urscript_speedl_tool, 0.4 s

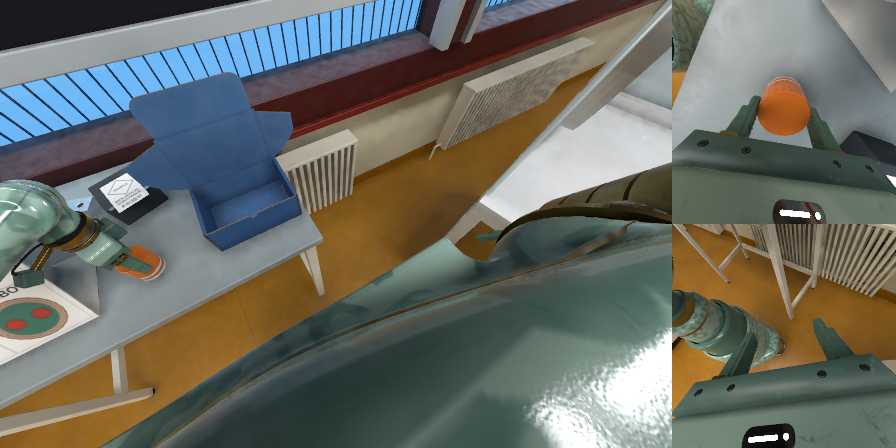R 336 477 187, -71 68 20, 27 0 96, 78. L -454 479 176, 0 100 0, -85 0 53, 64. Base. Camera 1387, 0 87 49, 100 0 0

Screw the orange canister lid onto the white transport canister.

speedl(in_tool([0.000, 0.000, 0.000, 0.00, 0.00, 0.00]), a=5) # right
rq_move(73) # right
speedl(in_tool([0.000, 0.000, 0.000, 0.00, 0.00, -0.03]), a=5) # left
rq_move(73) # left
set_base([0.000, 0.000, 0.000])
